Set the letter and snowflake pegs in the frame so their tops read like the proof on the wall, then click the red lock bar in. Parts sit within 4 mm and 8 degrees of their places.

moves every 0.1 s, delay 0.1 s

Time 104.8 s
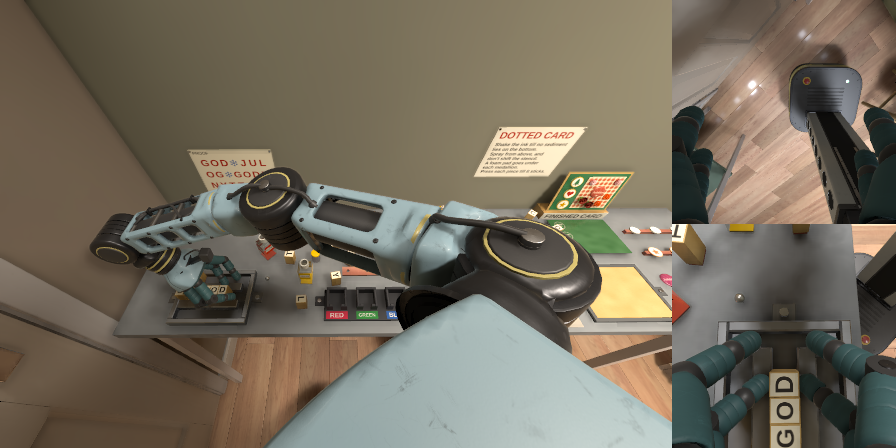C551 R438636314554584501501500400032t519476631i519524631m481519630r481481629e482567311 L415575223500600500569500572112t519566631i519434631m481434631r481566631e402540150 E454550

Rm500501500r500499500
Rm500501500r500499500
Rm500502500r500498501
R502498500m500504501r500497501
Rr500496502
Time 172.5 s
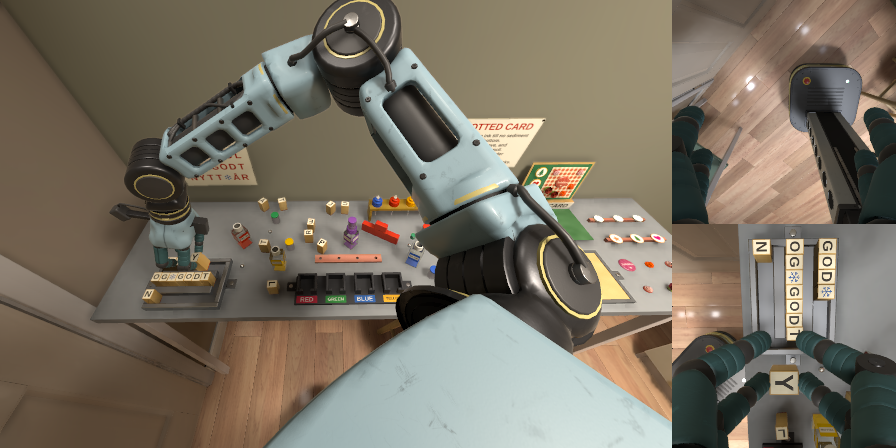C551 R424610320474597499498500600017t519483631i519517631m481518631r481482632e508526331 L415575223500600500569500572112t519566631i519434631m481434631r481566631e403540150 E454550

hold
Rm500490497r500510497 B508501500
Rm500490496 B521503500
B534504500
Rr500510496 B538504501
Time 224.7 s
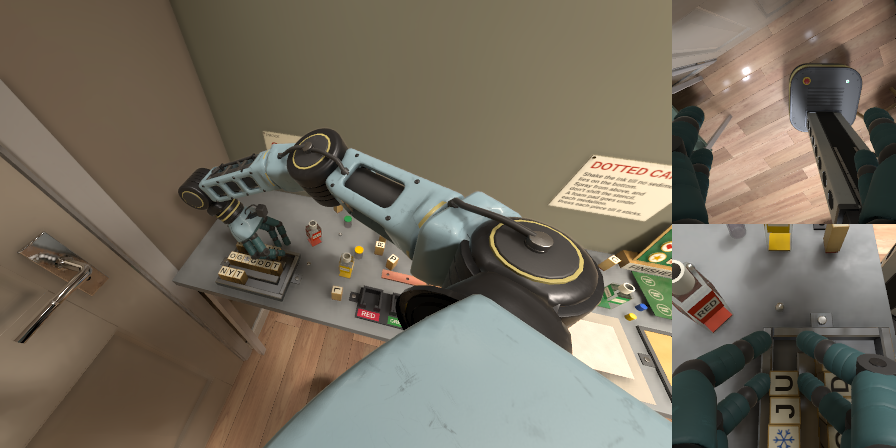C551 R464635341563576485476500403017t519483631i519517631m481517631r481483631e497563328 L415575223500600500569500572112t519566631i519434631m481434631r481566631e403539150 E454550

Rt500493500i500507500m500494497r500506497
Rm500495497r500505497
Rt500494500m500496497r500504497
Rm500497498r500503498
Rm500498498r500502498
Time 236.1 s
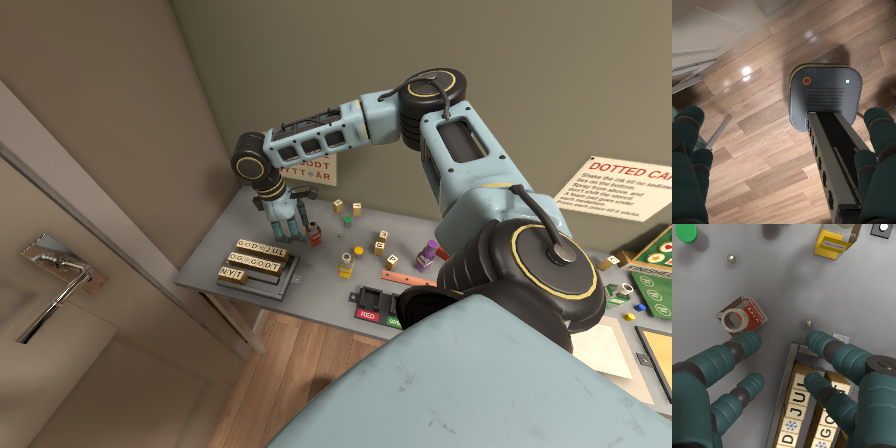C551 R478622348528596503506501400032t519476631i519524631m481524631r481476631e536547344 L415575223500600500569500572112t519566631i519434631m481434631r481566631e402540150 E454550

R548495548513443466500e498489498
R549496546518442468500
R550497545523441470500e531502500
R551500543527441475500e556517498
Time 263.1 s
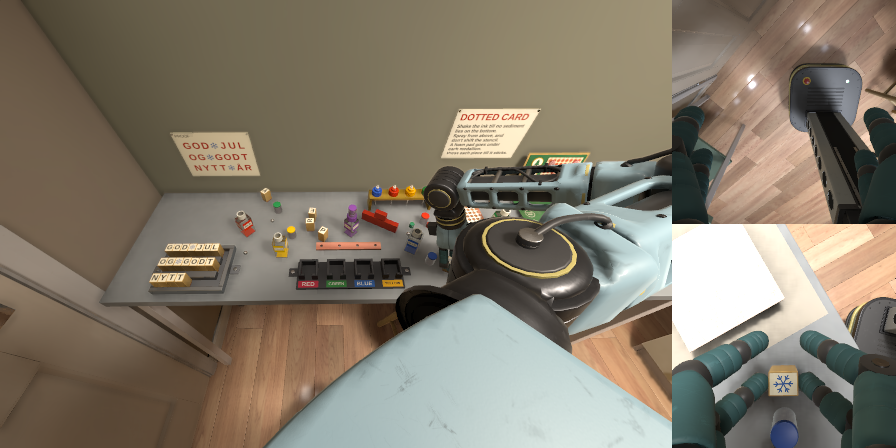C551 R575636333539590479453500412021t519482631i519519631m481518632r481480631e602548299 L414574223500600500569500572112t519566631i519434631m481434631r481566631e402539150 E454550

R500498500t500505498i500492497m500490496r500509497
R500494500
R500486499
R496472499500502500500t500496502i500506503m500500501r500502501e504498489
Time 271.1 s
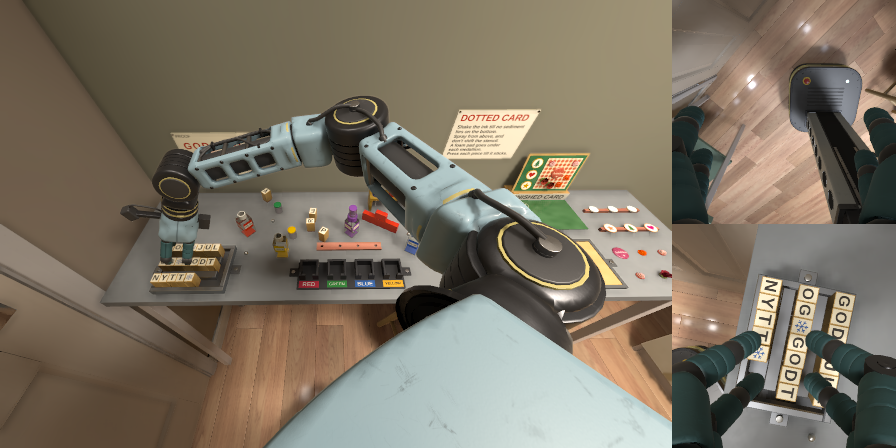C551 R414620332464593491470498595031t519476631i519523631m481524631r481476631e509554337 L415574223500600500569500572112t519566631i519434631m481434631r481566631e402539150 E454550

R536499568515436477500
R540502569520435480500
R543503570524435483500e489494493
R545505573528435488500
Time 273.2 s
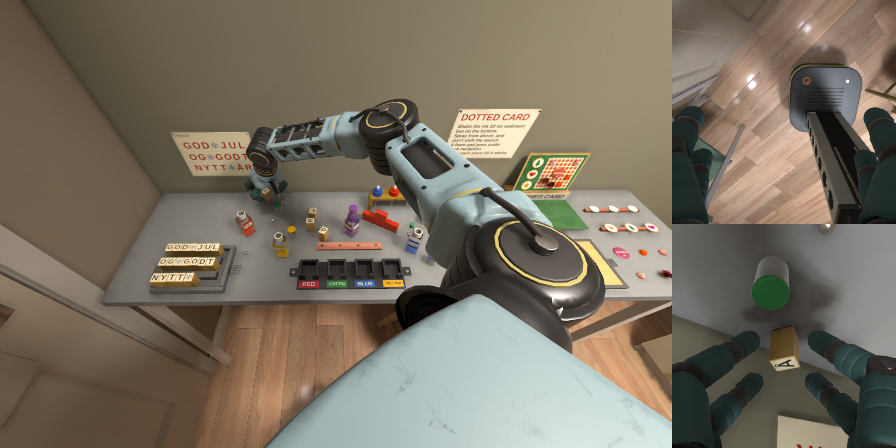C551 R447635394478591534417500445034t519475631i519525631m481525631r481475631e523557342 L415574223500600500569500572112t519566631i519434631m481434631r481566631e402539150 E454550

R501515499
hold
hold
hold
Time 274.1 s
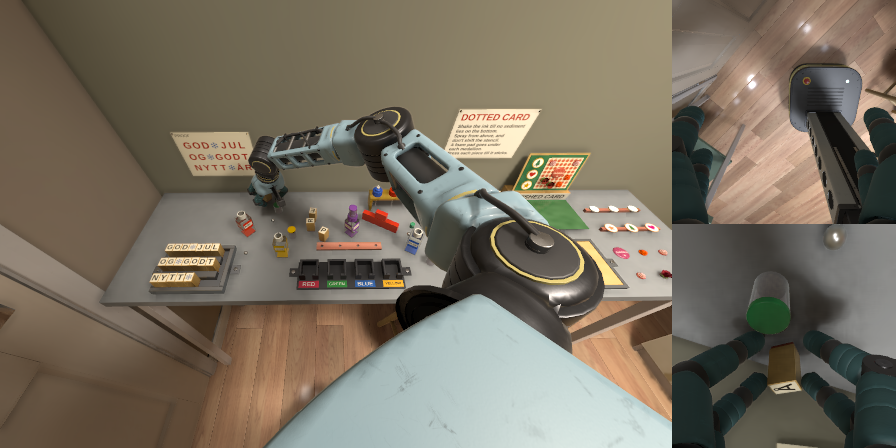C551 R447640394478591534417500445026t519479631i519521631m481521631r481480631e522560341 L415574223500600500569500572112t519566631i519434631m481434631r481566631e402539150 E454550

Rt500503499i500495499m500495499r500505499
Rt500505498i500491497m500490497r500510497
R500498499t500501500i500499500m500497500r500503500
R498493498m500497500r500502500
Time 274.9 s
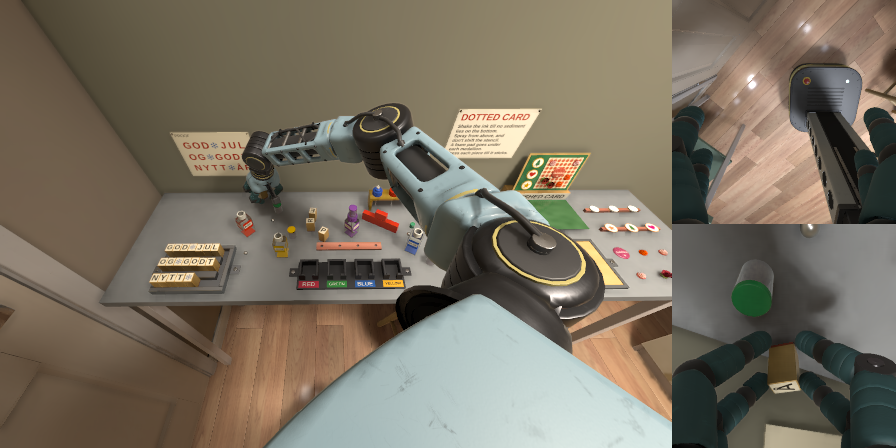C551 R443635392478591534416500445017t519484631i519516631m481519632r481481632e521559341 L415574223500600500569500572112t519566631i519434631m481434631r481566631e402539150 E454550

R452495473m500494499r500505499e454503482
R466513481500502500500m500494498
R481519490m500494498
R494515496m500494498r500506498
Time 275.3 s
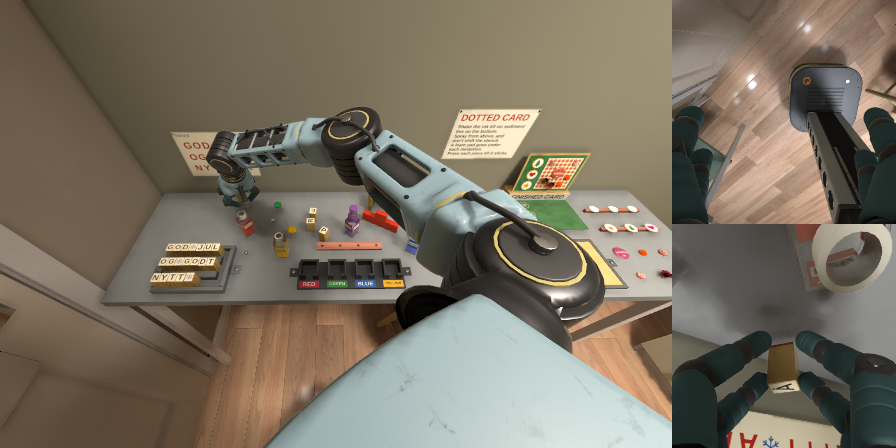C551 R429633384479592535415501448017t519484631i519516631m481519632r481481632e509558337 L415574223500600500569500572112t519566631i519434631m481434631r481566631e403539150 E454550

Rm500493498r500507498
hold
Rr500507498
Rr500508498
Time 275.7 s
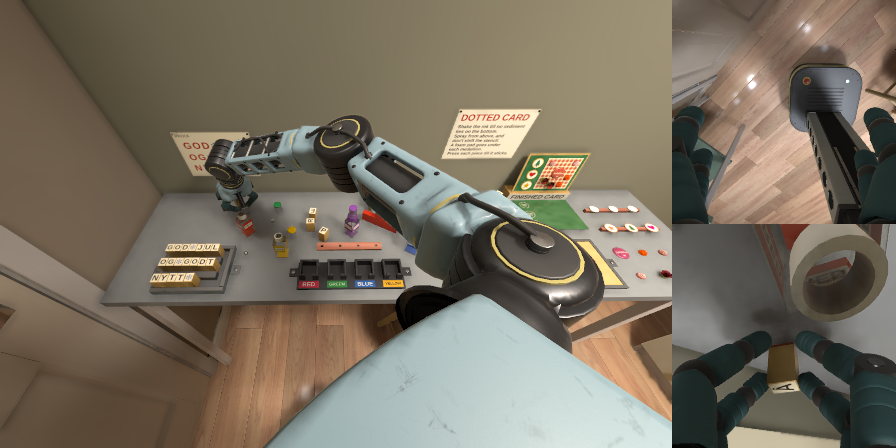C551 R428636384479591535415500448017t519484631i519516631m481518632r481481632e506561335 L415574223500600500569500572112t519566631i519434631m481434631r481566631e402539150 E454550

Rm500492497r500508497
R501500499
R501501499r500509497
R501504499
R501508499500499500500m500491497
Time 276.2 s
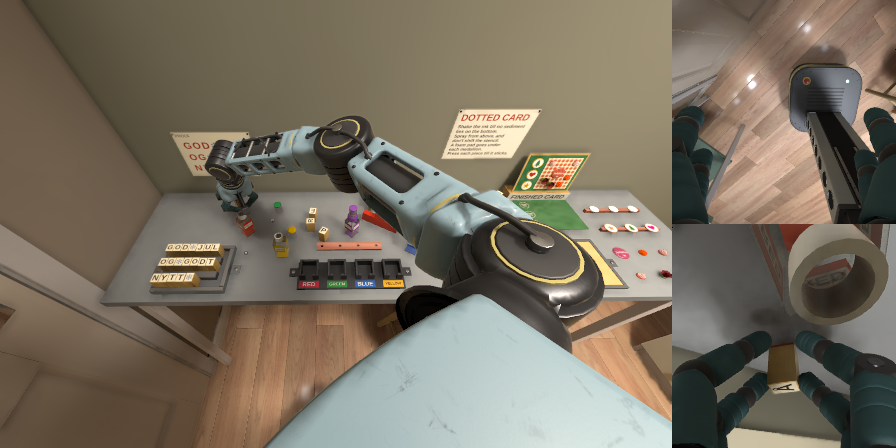C551 R428636384479591535415500448017t519484631i519516631m481518631r481482631e506561335 L415574223500600500569500572112t519566631i519434631m481434631r481566631e402539150 E454550

R501510499r500509497
R501509499r500510497
R502506499m500490497
hold
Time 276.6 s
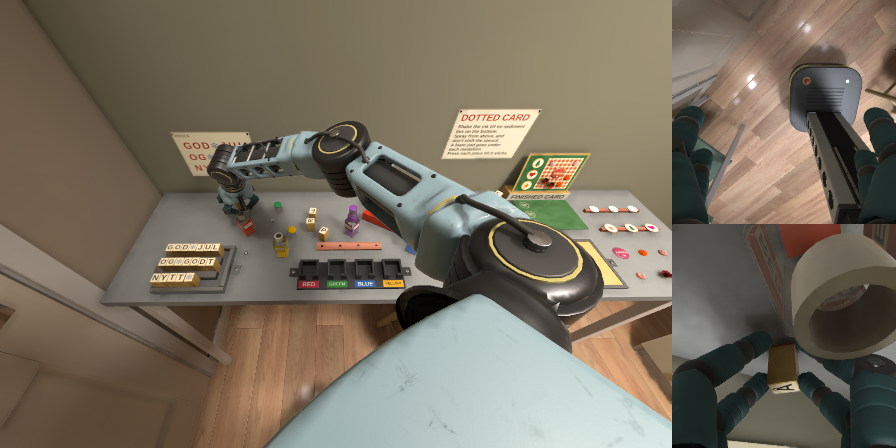C551 R428639384479591534415500447017t519484631i519516631m481518631r481482631e505563334 L415574223500600500569500572112t519566631i519434631m481434631r481566631e403539150 E454550

Rr500510497
R501500499m500490496r500511497
Rm500489496
hold
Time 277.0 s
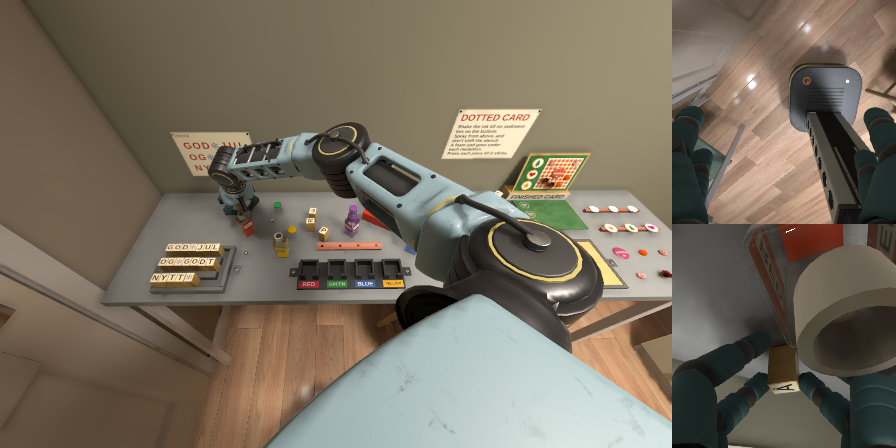C551 R428640383479591534415500447017t519484631i519516631m481518631r481482631e505563334 L415574223500600500569500572112t519566631i519434631m481434631r481566631e402539150 E454550

hold
Rt500494500i500506500m500495497r500506497
Rt500492500i500508500m500498497r500502497
Rm500499497r500501497
Rm500499498r500500498
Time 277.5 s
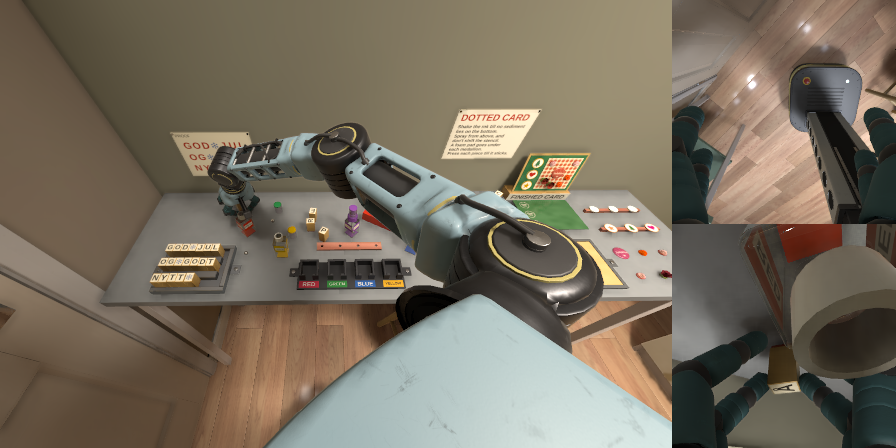C551 R428640383479591534415500447025t519479631i519520631m481519631r481482631e505563334 L415574223500600500569500572112t519566631i519434631m481434631r481566631e403539150 E454550

Ri500502500m500500499r500499499
Rm500501500r500499500
Rm500502500r500498500
Rm500503501r500497501
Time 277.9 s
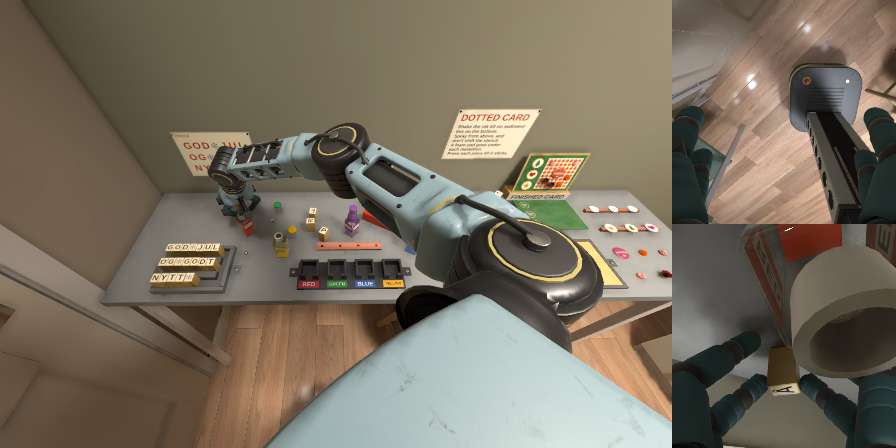C551 R428640383479591534415500447032t519476631i519524631m481520629r481480629e505563334 L415574223500600500569500572112t519566631i519434631m481434631r481566631e403539150 E454550

R502498500m500504502r500496502
hold
R501497499
R501495499500501500500
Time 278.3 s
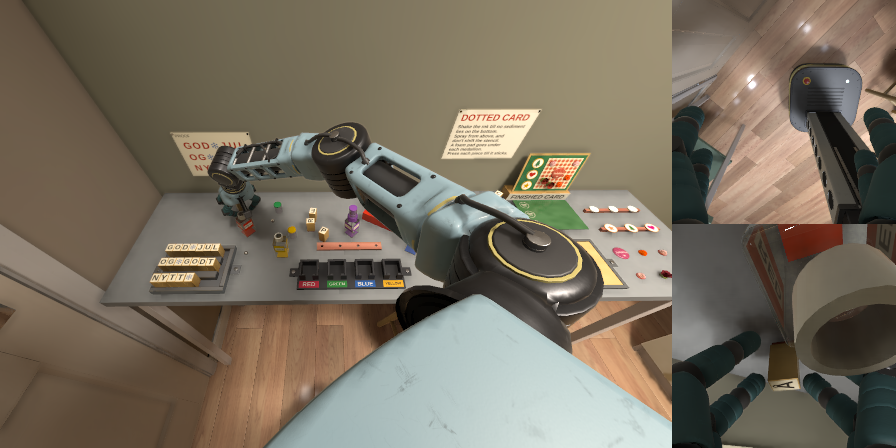C551 R428640384479591535415500447033t519476631i519524631m481524631r481476631e505563334 L415574223500600500569500572112t519566631i519434631m481434631r481566631e403539150 E454550

R501489497499503500500
R499475489496512498500
R497459479492524496500
R493444466486540495500
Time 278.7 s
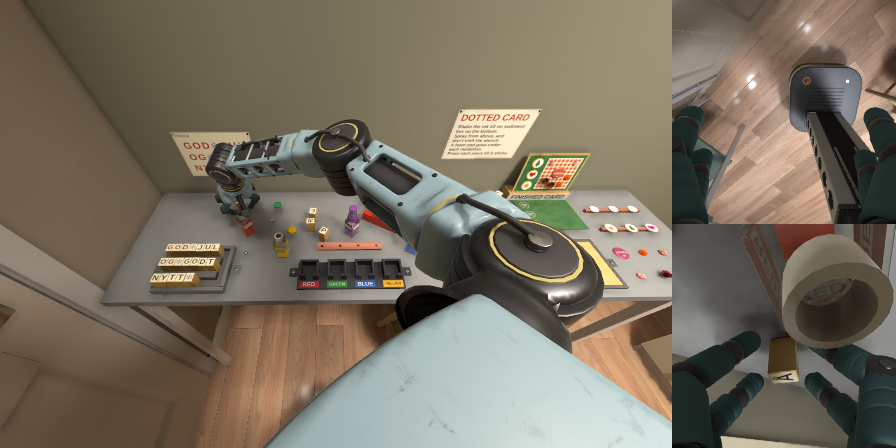C551 R428637383480592534413500450033t519476631i519524631m481524631r481476631e505561334 L415574223500600500569500572112t519566631i519434631m481434631r481566631e402539150 E454550

R491436457481552496500
R490432452477560498500
R490434451475564502500
R492446455475565506500e480480483
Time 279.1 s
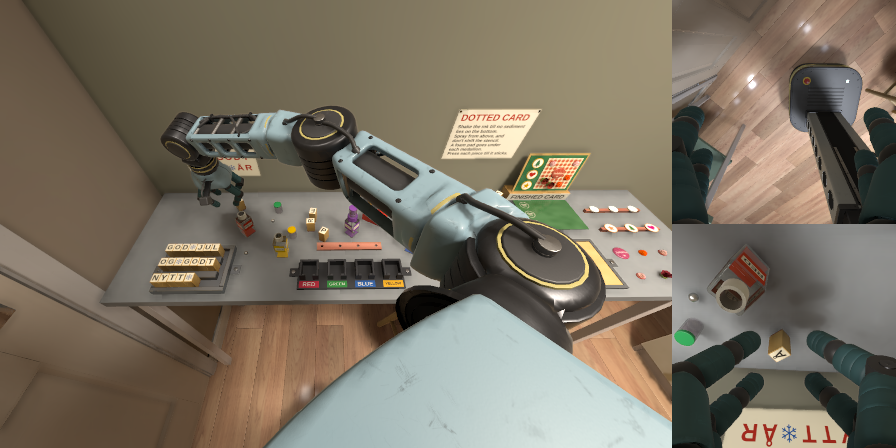C551 R426619372498597523400499496033t519476631i519524631m481524631r481476631e497554329 L415574223500600500569500572112t519566631i519434631m481434631r481566631e403539150 E454550

R494460464476565510500e498483498
R497475483478565514500
R498488504481565517500
R500504526484566521500
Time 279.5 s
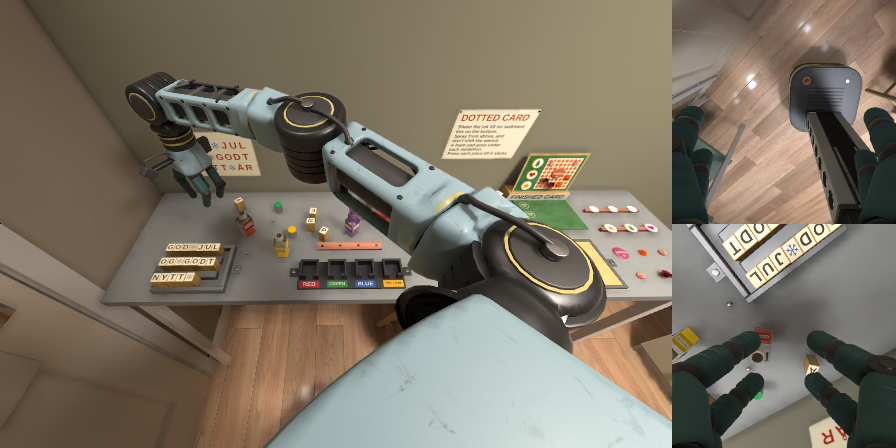C551 R423604359496600498422498562033t519476631i519524631m481524631r481476631e494548327 L415574223500600500569500572112t519566631i519434631m481434631r481566631e403539150 E454550

R502519543488566523500
R504536553493566525500
R505548557497565526500e540524521
R506555555502562525500
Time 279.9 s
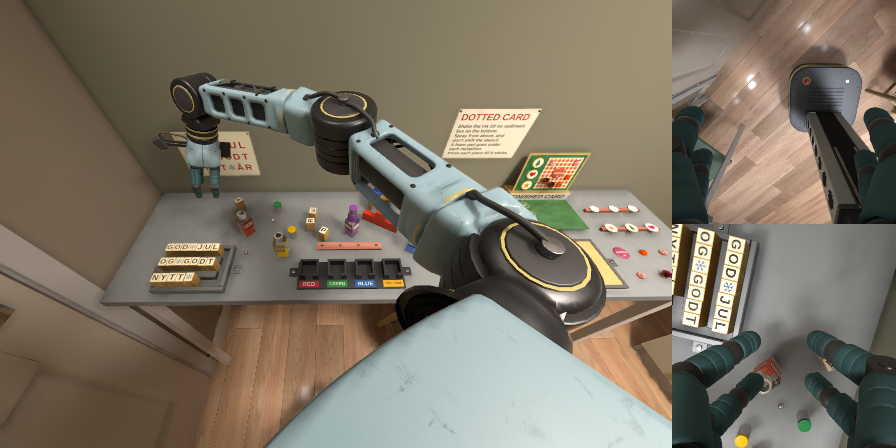C551 R421608369470595496483499598033t519476631i519524631m481524631r481476631e505552335 L415574223500600500569500572112t519566631i519434631m481434631r481566631e403539150 E454550

R507554549505557523500
R506543536506544518500
R504530522505529512500
R502516511504515507500
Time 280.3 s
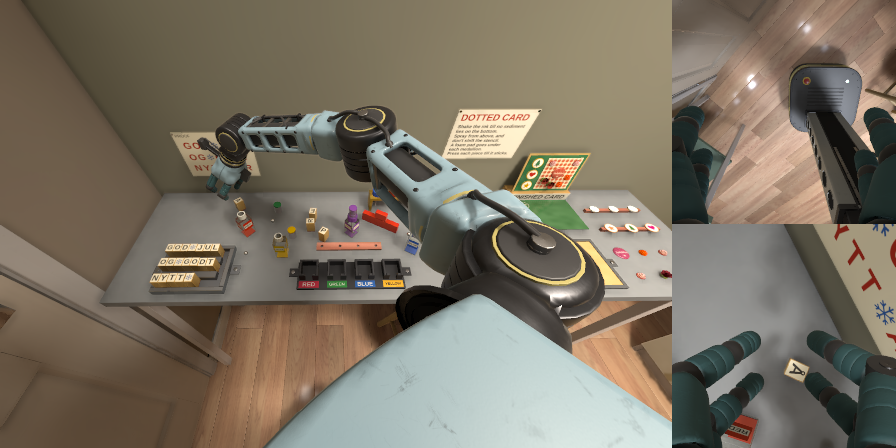C551 R422625386454586523545500589033t519476631i519524631m481524631r481476631e514559338 L415574223500600500569500572112t519566631i519434631m481434631r481566631e402539150 E454550

R502507504502507503500
hold
hold
hold
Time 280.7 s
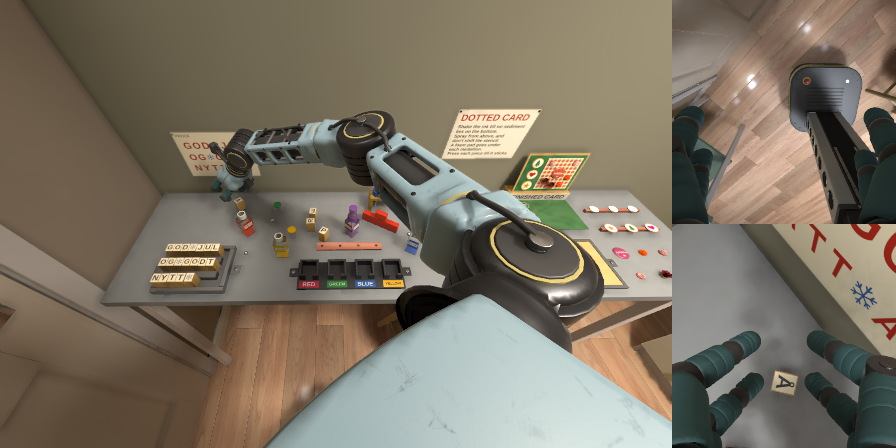C551 R423629389453582532556500583033t519476631i519524631m481524631r481476631e514560339 L415574223500600500569500572112t519566631i519434631m481434631r481566631e402539150 E454550

hold
R501502499500502500500
R501506499500504500500
R502513499500506500500
R502518499501505500500
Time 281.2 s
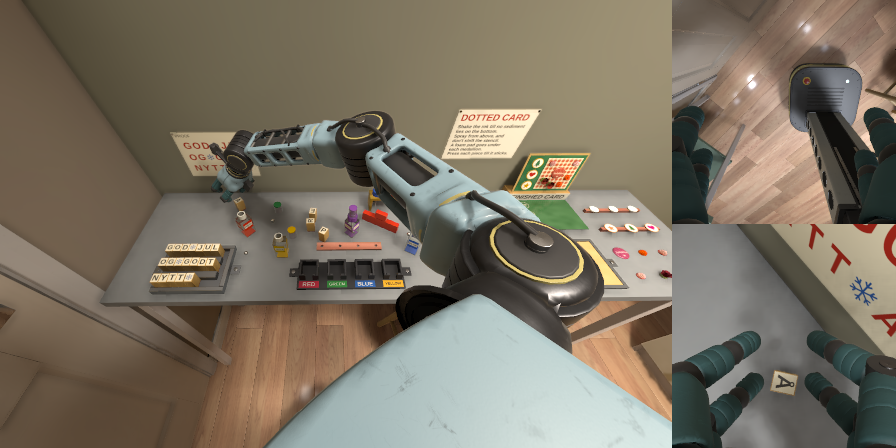C551 R423630389454582533558500581033t519476631i519524631m481524631r481476631e514561338 L415574223500600500569500572112t519566631i519434631m481434631r481566631e402539150 E454550

R502518499
R502514499
hold
R501503499
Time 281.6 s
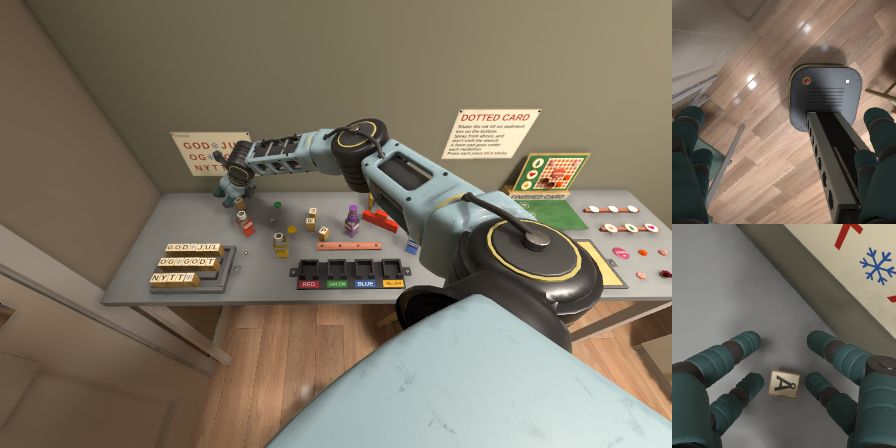C551 R423635389455582535561500579033t519476631i519524631m481524631r481476631e512563337 L415574223500600500569500572112t519566631i519434631m481434631r481566631e402539150 E454550

hold
hold
hold
Rt500505500i500495500m500495500r500505500
hold
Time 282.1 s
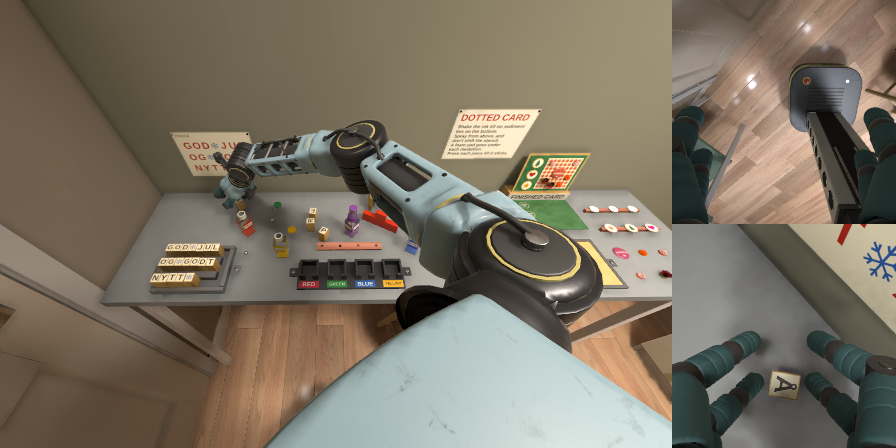C551 R423636389455582535561500579033t519476631i519524631m481524631r481476631e512564337 L415574223500600500569500572112t519566631i519434631m481434631r481566631e402539150 E454550

R502499499t500505500i500495500m500495500r500505500
Rt500505500i500495500m500495500r500505500
Rt500503499i500495499m500495499r500505499
Rt500505498i500491497m500491497r500510497
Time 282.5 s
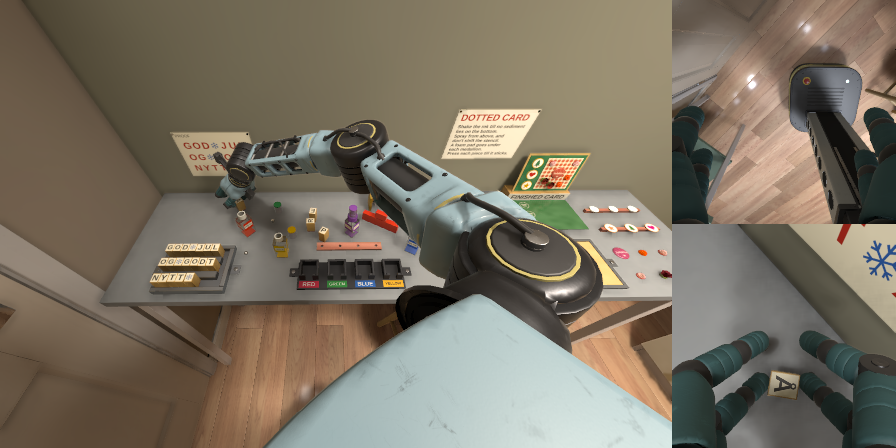C551 R423636389455582535561500579020t519482631i519518631m481519631r481481631e512564337 L415574223500600500569500572112t519566631i519434631m481434631r481566631e402539150 E454550

R501498499t500504498i500492497m500491497r500510496
R501495498t500505498i500492497m500489496r500511496
R500488493500498500500
R499473478500493501500t500502500
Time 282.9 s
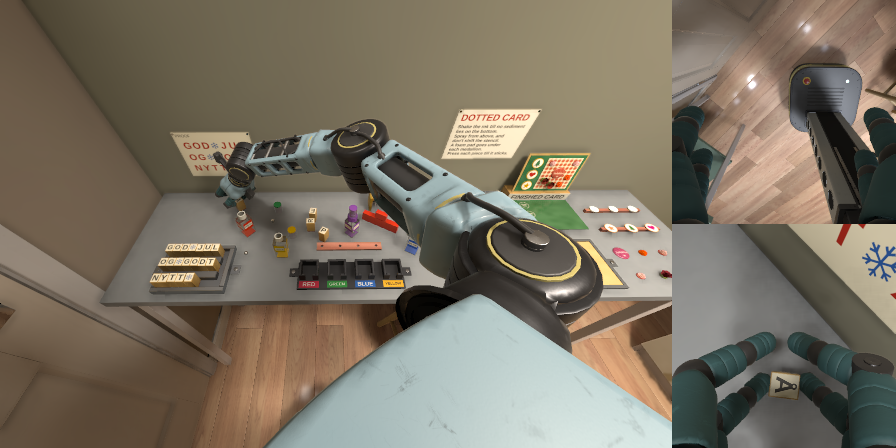C551 R423635389455582535561500579006t519488629i519510628m481518631r481483631e513563337 L415574223500600500569500572112t519566631i519434631m481434631r481566631e402539150 E454550

R497459459500486501500i500499500e523472512
R495453439501479501500e529468512
R494457424501474502500t500495502i500508503m500498500r500501500e527471510
R493471415501471502500
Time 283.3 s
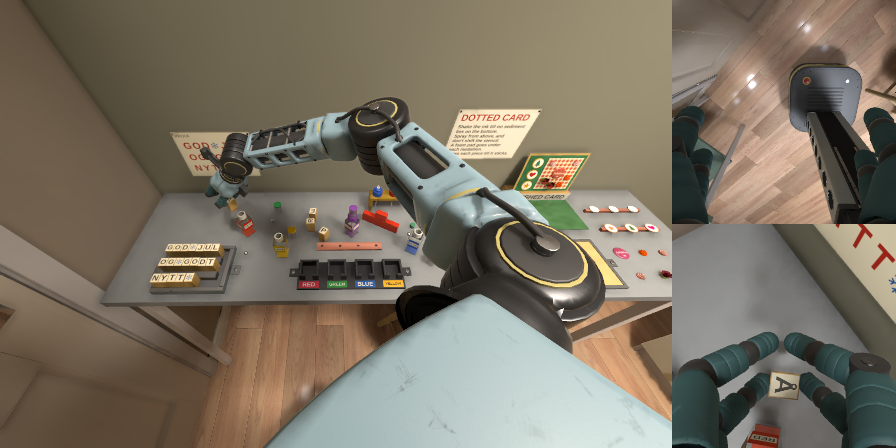C551 R421624376449581529549499587003t519489629i519508628m481518631r481483631e519556340 L415574223500600500569500572112t519566631i519434631m481434631r481566631e402539150 E454550

R493483412501469502500i500507503m500497500r500502500
R493493411500469502500m500496500r500503500
R493498412500469502500m500495500
R494501414500470502500m500495499r500504499e495501500
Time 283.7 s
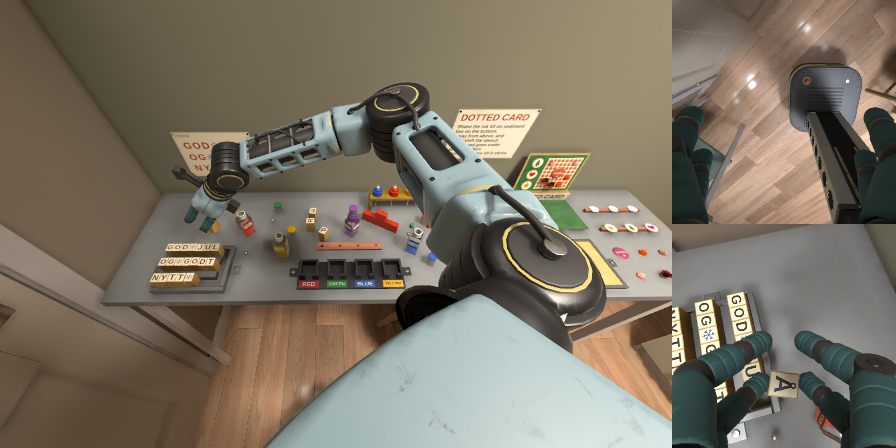C551 R419618349441580513519498598016t519484631i519516631m481519632r481481632e525552342 L415574223500600500569500572112t519566631i519434631m481434631r481566631e402539150 E454550

R494506420500471502500r500505499e490502498
R496517437500477501500m500495498
R498528456499484501500r500506499
R500530476m500494498
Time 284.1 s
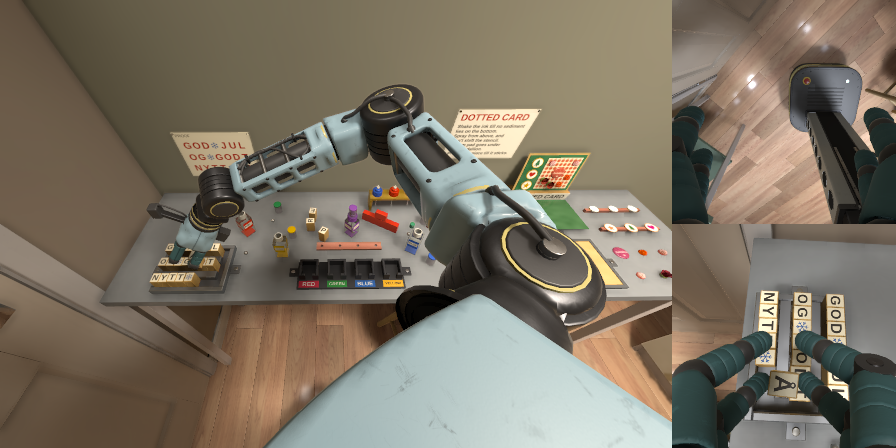C551 R417621326438579496490498599016t519484631i519516631m481518632r481481632e523552342 L415574223500600500569500572112t519566631i519434631m481434631r481566631e402539150 E454550

R501525489r500507498
R501515496
hold
Rm500493498r500508498
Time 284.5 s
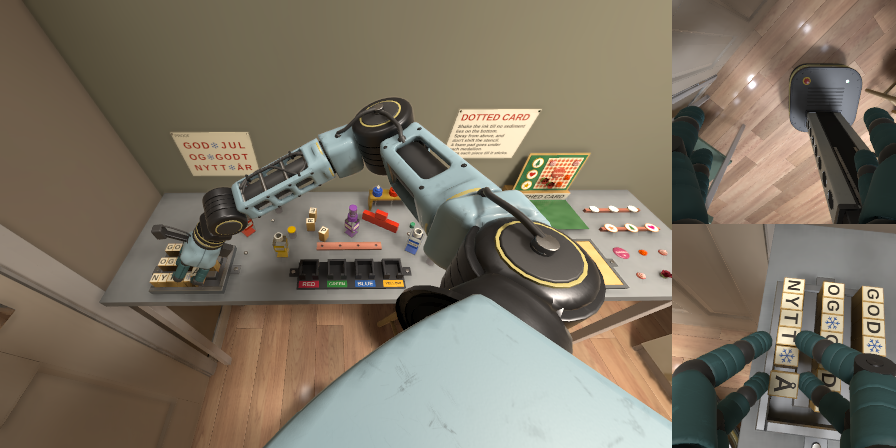C551 R417628321438578492485499599016t519484631i519516631m481518632r481482632e521557341 L415574223500600500569500572112t519566631i519434631m481434631r481566631e402539150 E454550

Rr500508497
Rm500493497
Rm500492497r500508497
Rr500508497
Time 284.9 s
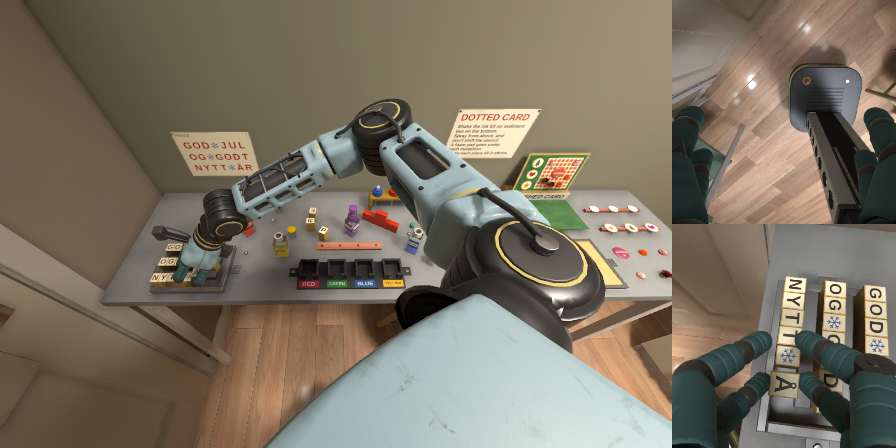C551 R417629321438578492485499599016t519484631i519516631m481518632r481482632e520557341 L415574223500600500569500572112t519566631i519434631m481434631r481566631e402539150 E454550

R502500500r500509497
R502501500500500501500m500491497
R502503499500501502500
R501506499m500490497
R501510499
R501513500r500510497
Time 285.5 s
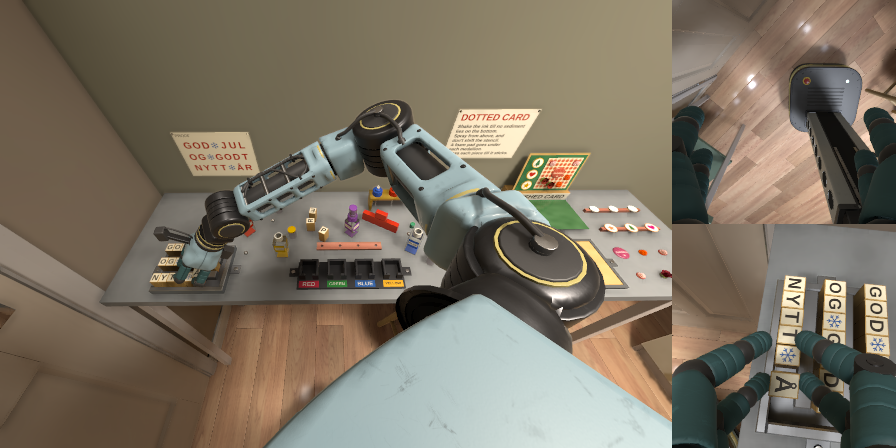C551 R417629321437577492486499599016t519484631i519516631m481518631r481482631e521558341 L415574223500600500569500572112t519566631i519434631m481434631r481566631e402539150 E454550

R499512500r500510496
R497509500m500489496
R496506499
R496503499r500510496
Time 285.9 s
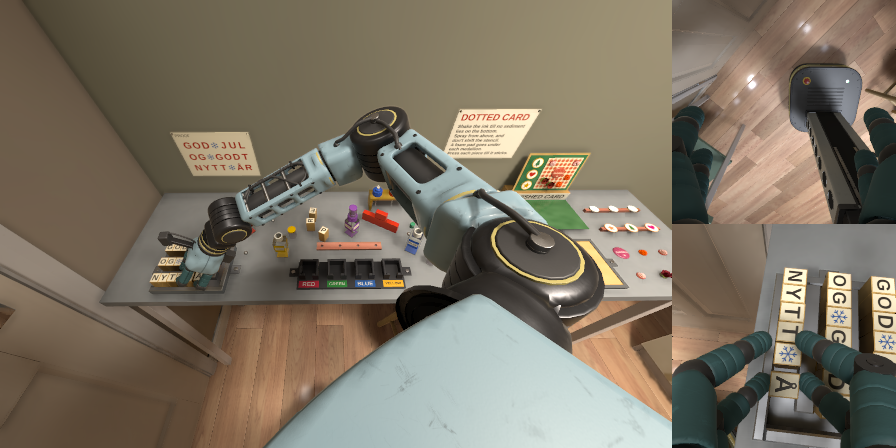C551 R416633321437577492486499599016t519484631i519516631m481518631r481483631e520560341 L415574223500600500569500572112t519566631i519434631m481434631r481566631e402539150 E454550

Rm500488496r500511496
hold
hold
hold
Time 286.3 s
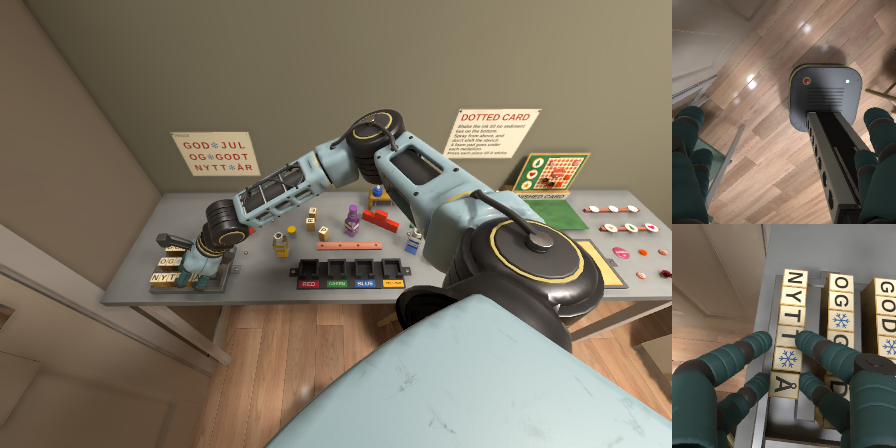C551 R415634321437577492486498599016t519484631i519516631m481518631r481482631e519561340 L415574223500600500569500572112t519566631i519434631m481434631r481566631e402539150 E454550

Rt500492501i500508500m500496497r500503498
Rm500497497r500502498
Rm500498497r500501498
Rt500497500m500499498r500500498
R501499500m500500499r500499499
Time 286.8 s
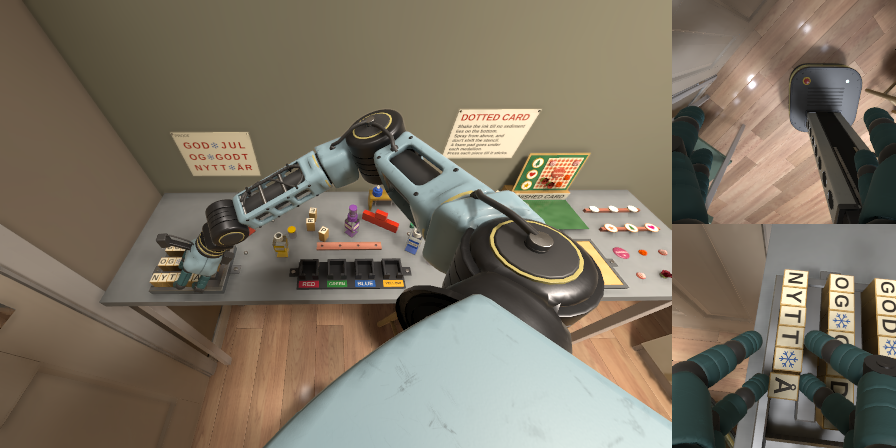C551 R415634321437577492486498599031t519476632i519523631m481518630r481481630e519561340 L415574223500600500569500572112t519566631i519434631m481434631r481566631e402539150 E454550

Rm500501499r500499499
Rm500502500r500498500
Rm500503501r500497501
R501498499m500504502r500497502
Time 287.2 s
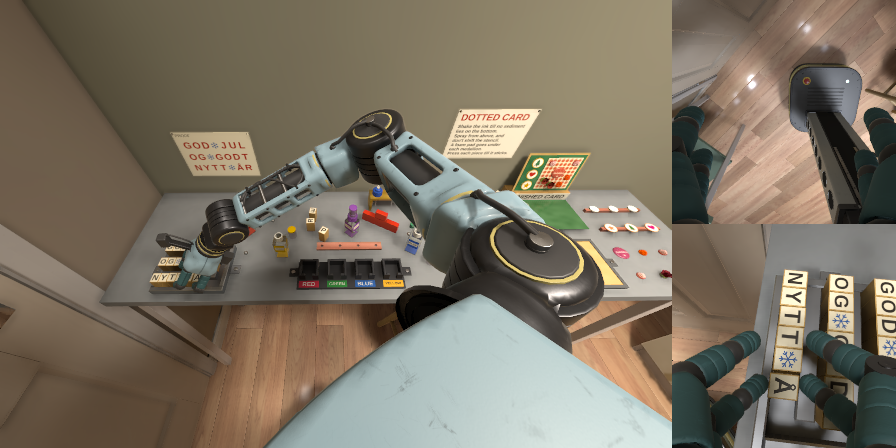C551 R415634321437577492486499599032t519475632i519524631m481520629r481479629e519561340 L415574223500600500569500572112t519566631i519434631m481434631r481566631e402539150 E454550

Rr500497502
Rm500503502r500498501
R501499499m500503501
R501497499e499496500
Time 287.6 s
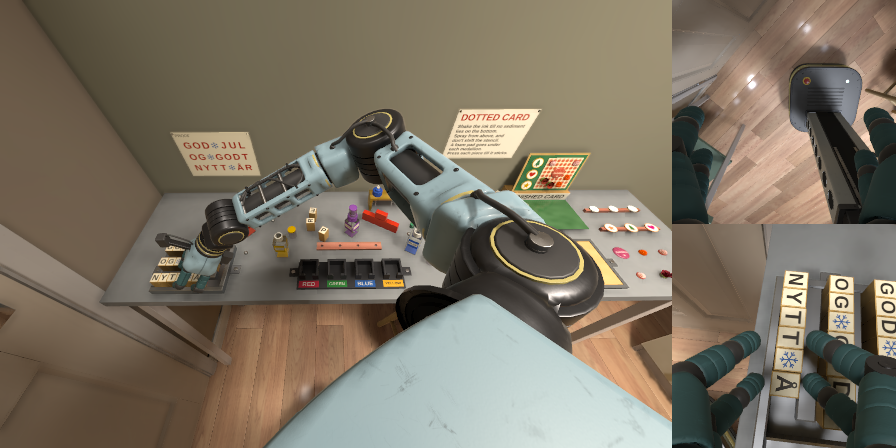C551 R415634321437577492486498599032t519475632i519524631m481523631r481476631e519561340 L415574223500600500569500572112t519566631i519434631m481434631r481566631e402539150 E454550

R501493499e498494500
R502482501e502487502
R504468502500498500500
R513460509500492499500m500499500
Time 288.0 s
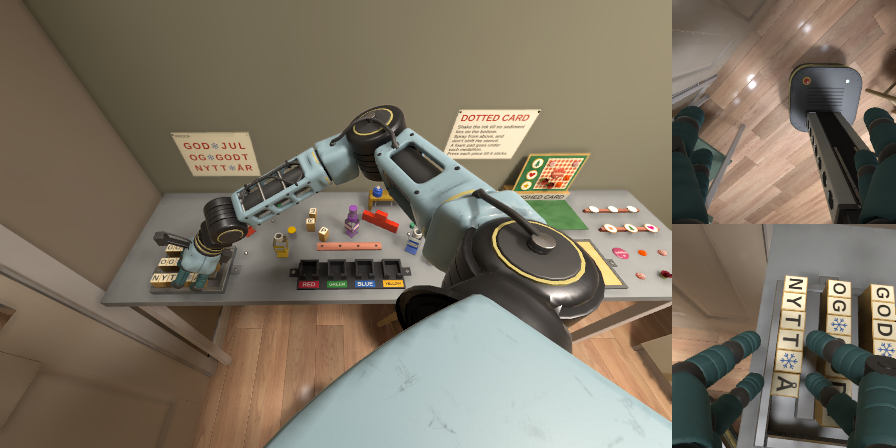C551 R415631321437577492486498599032t519475632i519524631m481525631r481476631e519559340 L415574223500600500569500572112t519566631i519434631m481434631r481566631e402539150 E454550

R527461518501483497500
R543471528501473495500
R556482537502464494500
R565491542501457494500
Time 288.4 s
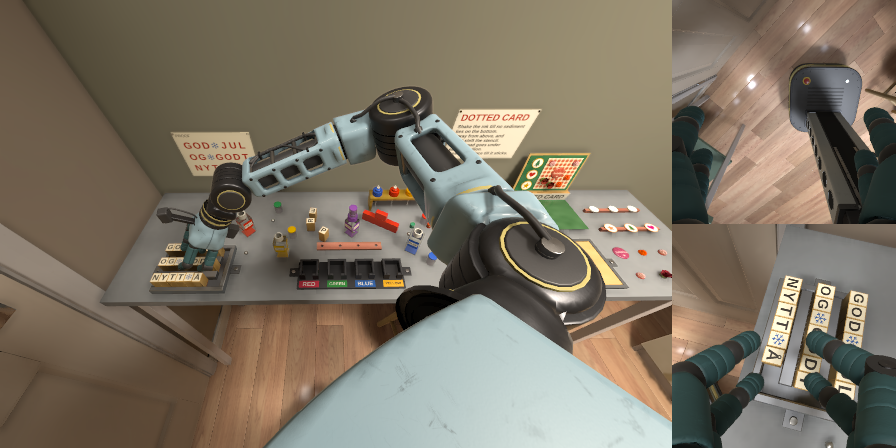C551 R424620327442580483469498595032t519475632i519524631m481524631r481476631e527553343 L415574223500600500569500572112t519566631i519434631m481434631r481566631e403539150 E454550

R569496543502453494500
R571498543502452495500
R572499544504452495500e512503500
R573500545504453495500e506499500
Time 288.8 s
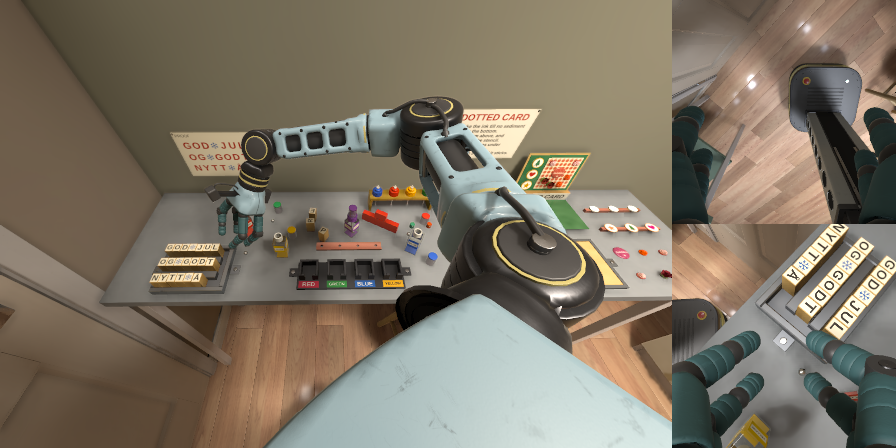C551 R445619340461584462428498569032t519475632i519524631m481524631r481476631e538557343 L415574223500600500569500572112t519566631i519434631m481434631r481566631e402539150 E454550

R574502545506453495500e503497500
R573510545506454496500e499500500
R570521543506456497500e496503500
R559528536505463497500e495506499
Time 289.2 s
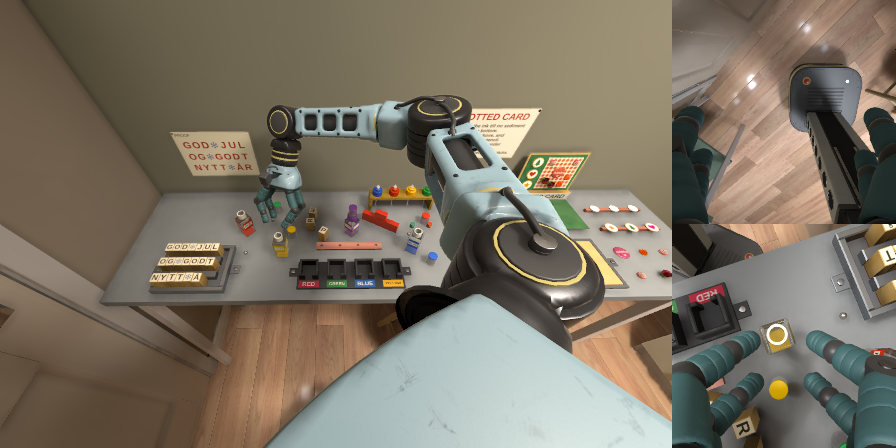C551 R467620355486588454403498526032t519475632i519524631m481524631r481476631e541556343 L415574223500600500569500572112t519566631i519434631m481434631r481566631e402539150 E454550

R543527525504473498500
R527520515503484498500
R514511507
hold
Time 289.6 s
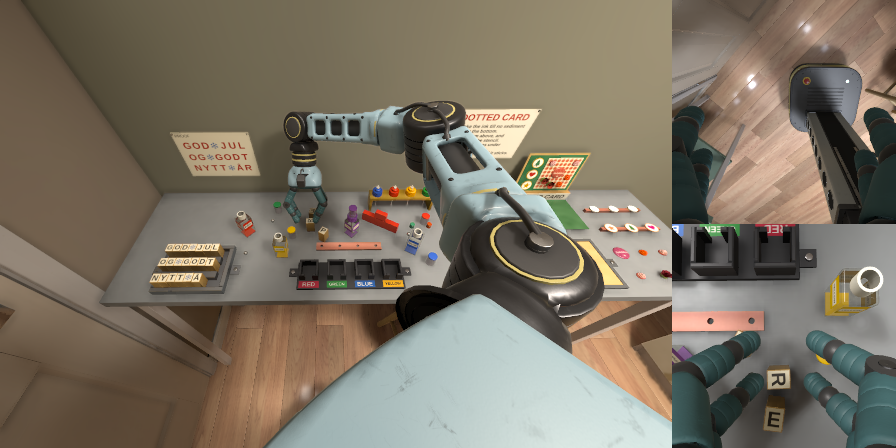C551 R481628363501590456400499497032t519475632i519524631m481524631r481476631e540558343 L415574223500600500569500572112t519566631i519434631m481434631r481566631e402539150 E454550

hold
hold
R501500499
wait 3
R500500498
hold
hold
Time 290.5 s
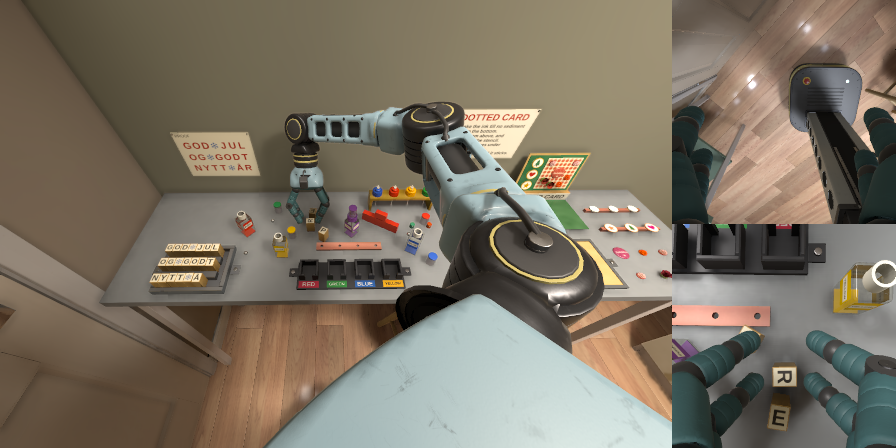C551 R482629364502590456400500496032t519475632i519524631m481524631r481476631e540559343 L415574223500600500569500572112t519566631i519434631m481434631r481566631e402539150 E454550

hold
R501502499
R501506499
R501512500
R500518500
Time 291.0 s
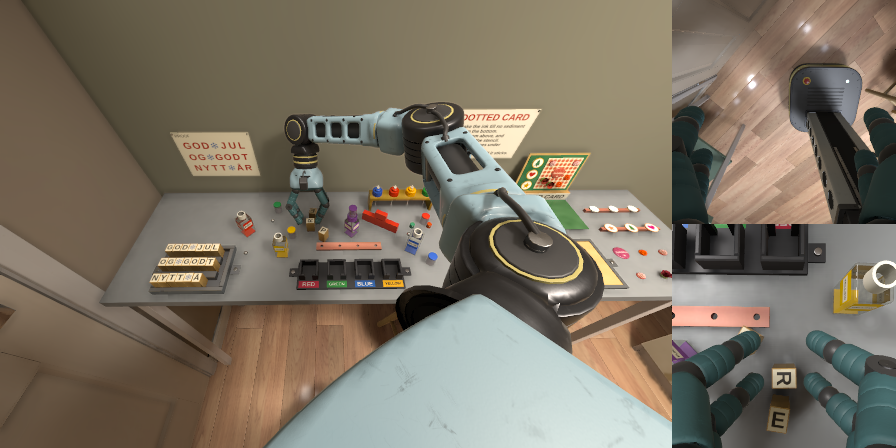C551 R482630363502590456400500496032t519475632i519524631m481524631r481476631e540559343 L415574223500600500569500572112t519566631i519434631m481434631r481566631e402539150 E454550

R500518499
R500514499
R501508499
hold
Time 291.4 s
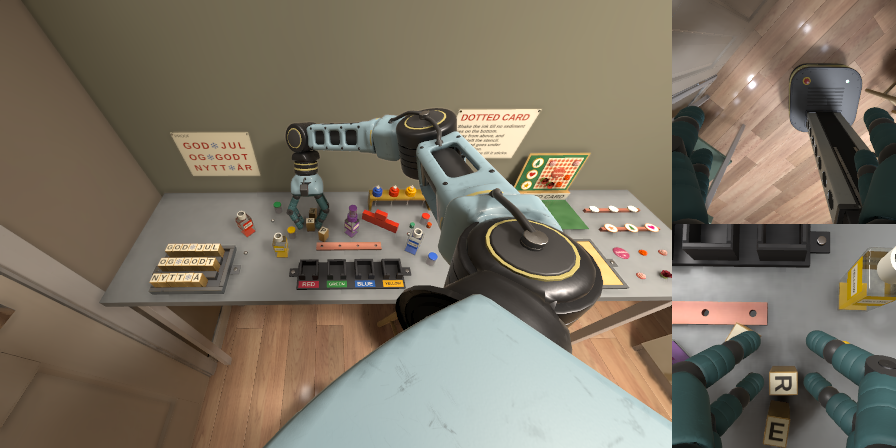C551 R482635363502590456400500496032t519475632i519524631m481524631r481476631e538561343 L415574223500600500569500572112t519566631i519434631m481434631r481566631e402539150 E454550

hold
hold
Rt500506500i500495500m500495500r500505500
hold
Rt500506500i500495500m500495500r500505500
